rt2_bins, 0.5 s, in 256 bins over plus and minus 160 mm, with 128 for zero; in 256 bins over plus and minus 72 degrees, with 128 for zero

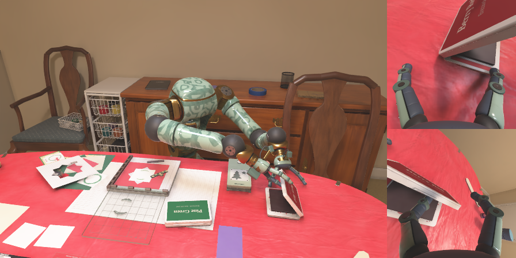R 667 -100 96, 74 47 -49, 66 -34 67, 52, tips 0 -31 96, 0 32 97. L 614 -2 17, 69 -39 -61, -49 -87 1, 83, tips 0 58 92, 0 -57 92. Camera 1035 -657 547, -75 52 -42, 57 82 -1

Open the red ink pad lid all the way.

0 151 151 140 128 126 120 93 128 127 128 128 128 128 128 128 127 128 128 128 0 128 128 128 128 128 128
